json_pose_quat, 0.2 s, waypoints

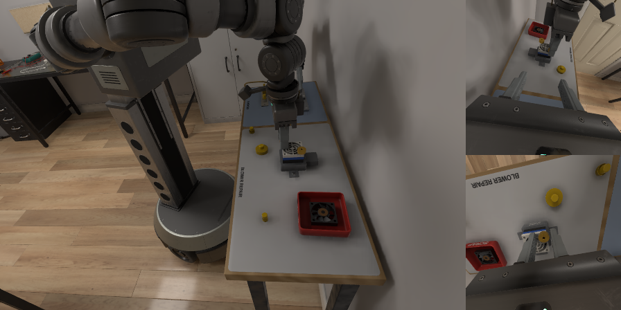R 546 -146 64, 0 0 -100, -40 92 0, 28. L 507 15 116, 30 -79 -53, -94 -35 0, 64. Base. Camera 693 -612 461, -41 63 -66, 89 43 -15
{"right": {"position": [0.546, -0.146, 0.064], "rotation": [0.001, 0.202, -0.979, 0.002], "gripper": 0.028}, "left": {"position": [0.507, 0.015, 0.116], "rotation": [0.277, 0.718, -0.499, 0.398], "gripper": 0.064}, "base": [0.000, 0.000, 0.000]}

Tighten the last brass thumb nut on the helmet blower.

{"right": {"position": [0.546, -0.146, 0.063], "rotation": [0.000, 0.201, -0.980, 0.001], "gripper": 0.037}, "left": {"position": [0.507, 0.015, 0.115], "rotation": [0.278, 0.719, -0.498, 0.398]}}
